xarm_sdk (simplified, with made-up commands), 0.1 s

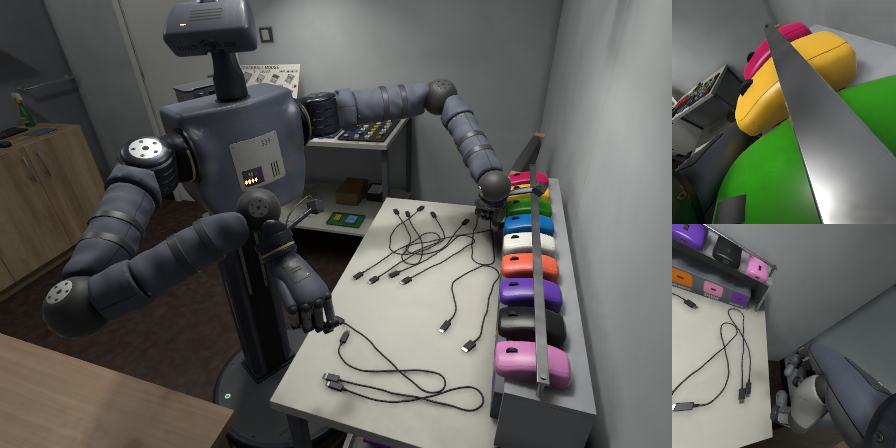R 495 -137 160, 0 0 -100, 100 -1 0, 12, tips 17 27 106, 18 66 108, 6 43 74, -10 40 66, -21 39 59. L 450 516 36, 7 9 -99, 60 -80 -3, 0, tips 12 -39 106, 19 -49 108, 7 -45 64, -10 -42 57, -22 -41 52. Base. Camera 947 -408 672, -69 51 -51, 63 77 -8
right.set_servo_cartesian([495.2, -137.1, 159.9, -180.0, 0.0, 89.3])
right.set_gripper_position(110)
right.move_thumb(17.1, 27.4, 106.2)
right.move_index(17.7, 66.3, 108.2)
right.move_middle(6.0, 43.4, 74.3)
right.move_ring(-10.1, 40.3, 66.2)
right.move_little(-21.0, 38.8, 59.3)
left.set_servo_cartesian([449.8, 516.0, 36.0, -178.1, -6.1, 36.7])
left.set_gripper_position(0)
left.move_thumb(12.1, -39.1, 105.6)
left.move_index(19.4, -49.0, 108.0)
left.move_middle(6.8, -45.2, 63.7)
left.move_ring(-9.9, -42.5, 56.7)
left.move_little(-21.5, -41.3, 51.7)
base.move(0.0, 0.0, 0.0)

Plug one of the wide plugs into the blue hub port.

right.set_servo_cartesian([494.0, -136.7, 160.5, -180.0, 0.0, 89.3])
right.set_gripper_position(107)
right.move_index(17.6, 66.3, 108.2)
right.move_middle(6.0, 43.4, 74.5)
right.move_ring(-10.2, 40.4, 66.8)
right.move_little(-20.7, 38.8, 59.4)
left.set_servo_cartesian([451.4, 516.9, 37.3, -178.2, -6.0, 36.8])
left.set_gripper_position(4)
left.move_thumb(20.1, -54.8, 95.3)
left.move_index(23.3, -32.9, 94.1)
left.move_middle(6.8, -45.1, 62.8)
left.move_ring(-9.9, -43.5, 55.8)
left.move_little(-21.5, -42.3, 50.7)
base.move(-0.2, 0.0, 0.0)
